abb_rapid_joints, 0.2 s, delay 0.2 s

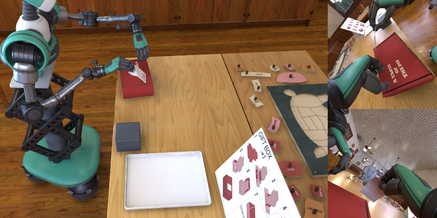R joints -7 11 -22 130 -57 -27 55, 504 -107 978, 88 3 -47, 47 3 88, 0, tips 15 46 123, 19 55 125, 2 54 124, -12 47 119, -28 53 110. L joints 66 32 -51 83 84 -77 -44, 553 79 921, 3 1 -100, -15 99 1, 36, tips 15 -21 124, 21 -72 125, 4 -72 125, -12 -73 121, -27 -75 109. Torso joints 245. Base. Camera 518 -1470 1892, 8 74 -66, 99 -12 -1
T_ROB_R: MoveAbsJ [-7.1,11.0,-21.9,130.4,-57.0,-26.6,54.8], vmax, fine, tool0;
T_ROB_R: g_MoveTo 0.0;
T_ROB_R: Set_thumb [15.4,45.8,122.7];
T_ROB_R: Set_index [19.3,55.5,125.2];
T_ROB_R: Set_middle [2.3,53.6,123.9];
T_ROB_R: Set_ring [-12.2,47.2,119.3];
T_ROB_R: Set_little [-27.7,52.8,109.6];
T_ROB_L: MoveAbsJ [65.6,32.2,-50.9,83.1,84.2,-77.4,-44.1], vmax, fine, tool0;
T_ROB_L: g_MoveTo 36.1;
T_ROB_L: Set_thumb [14.6,-21.2,124.0];
T_ROB_L: Set_index [20.7,-72.4,125.2];
T_ROB_L: Set_middle [4.2,-72.3,125.1];
T_ROB_L: Set_ring [-12.1,-72.9,121.3];
T_ROB_L: Set_little [-27.2,-75.2,109.4];
Set_torso [245.1];
Set_base [0.0,0.0,0.0];

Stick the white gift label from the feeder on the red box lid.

T_ROB_R: MoveAbsJ [2.5,12.2,-37.9,124.1,-68.5,-38.9,64.3], vmax, fine, tool0;
T_ROB_R: Set_thumb [20.3,73.6,107.7];
T_ROB_R: Set_index [19.5,33.4,115.0];
T_ROB_R: Set_middle [4.4,43.0,117.9];
T_ROB_R: Set_ring [-12.1,47.8,119.6];
T_ROB_L: MoveAbsJ [65.6,32.3,-50.8,83.2,84.2,-77.4,-44.1], vmax, fine, tool0;
T_ROB_L: g_MoveTo 35.9;
T_ROB_L: Set_thumb [14.6,-21.2,123.9];
T_ROB_L: Set_index [20.6,-71.8,125.3];
T_ROB_L: Set_middle [4.2,-72.7,125.2];
T_ROB_L: Set_ring [-12.1,-72.8,121.3];
T_ROB_L: Set_little [-27.2,-75.0,109.4];
Set_base [0.1,0.0,0.0];
